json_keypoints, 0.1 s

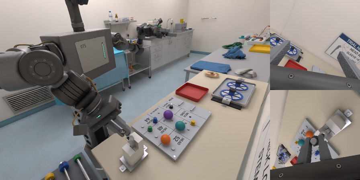R 535 -289 169, 49 30 -82, -66 -49 -57, 16. L 451 453 376, 98 -20 -7, -17 -92 35, 110. Base. Camera 734 -503 489, -48 72 -50, 85 52 -7
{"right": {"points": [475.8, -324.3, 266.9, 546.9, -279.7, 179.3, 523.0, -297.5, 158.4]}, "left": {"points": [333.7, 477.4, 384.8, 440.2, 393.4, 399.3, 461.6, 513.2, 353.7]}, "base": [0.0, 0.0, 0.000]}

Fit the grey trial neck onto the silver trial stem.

{"right": {"points": [468.5, -341.9, 257.1, 535.2, -301.7, 165.3, 521.2, -310.0, 153.7]}, "left": {"points": [333.7, 477.4, 384.8, 440.3, 393.4, 399.2, 461.7, 513.3, 353.6]}}
